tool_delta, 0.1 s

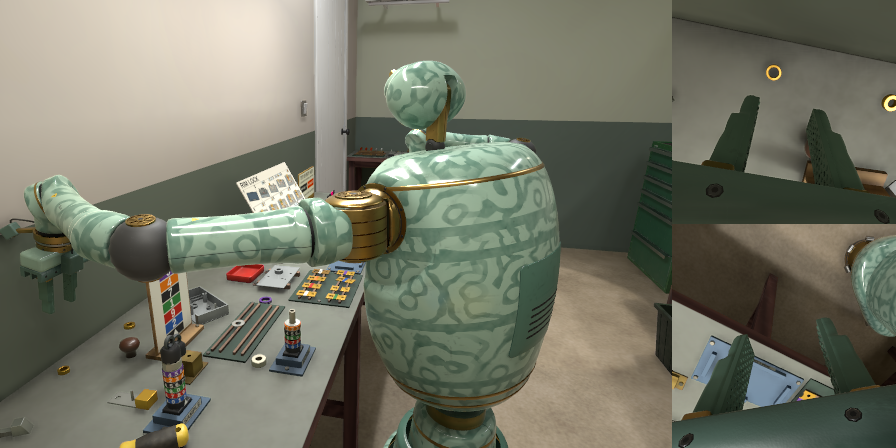R 258 358 1342, 0 100 0, 51 0 -86, 50. L -537 398 761, -18 98 6, 26 -1 96, 38. Base. Camera 558, 0 30 95, 100 0 0

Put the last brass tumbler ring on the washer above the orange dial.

R500500500 L504487550499501506500 B500500500
